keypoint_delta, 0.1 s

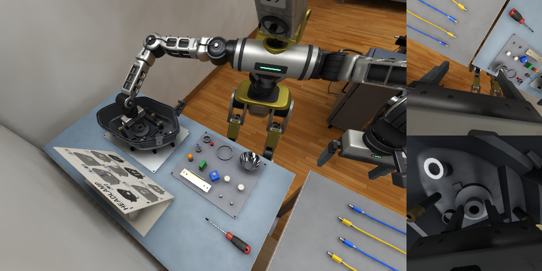R -396 799 616, 0 100 1, 67 -1 74, 48. L 339 470 206, 0 100 0, -95 0 32, 110. Base. Camera 836, -5 82 57, 100 7 0

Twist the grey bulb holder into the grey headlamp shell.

R500500500526500528474500471 L500500500 B500500500
